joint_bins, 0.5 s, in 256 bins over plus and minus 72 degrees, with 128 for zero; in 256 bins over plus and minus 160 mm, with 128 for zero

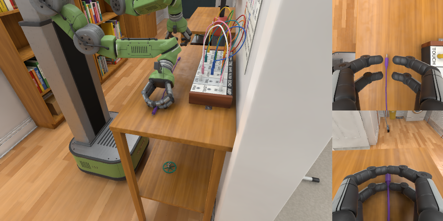R joints -15 6 16 66 79 127 -34, 483 -300 778, 0 -85 -53, -100 0 -1, 0, tips 18 -5 132, 18 5 132, -18 10 130, -18 -8 130. L joints -21 -15 66 55 36 -149 -106, 465 153 851, 0 42 -91, 100 0 0, 16, tips 18 16 130, 18 -16 131, -18 -16 131, -18 16 131. Torso joints 685. Base. Camera 687 -801 1183, -25 75 -61, 96 28 -4

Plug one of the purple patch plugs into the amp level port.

129 125 132 132 128 131 121 0 128 136 120 128 117 114 128 116 117 128 140 116 128 128 128 128 128 128 128 34 128 128 128 128 128 128 128 128 128 128 128 128 128 128 128 128
